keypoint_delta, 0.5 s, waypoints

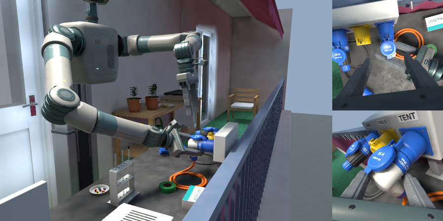R 139 363 1086, 77 34 54, 26 60 -76, 65. L 115 204 1080, 16 98 -7, -44 1 -90, 72. Camera 483, 0 18 98, 100 0 0

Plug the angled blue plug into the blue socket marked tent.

R497499503504506491498494507 L505503498500499500500499500
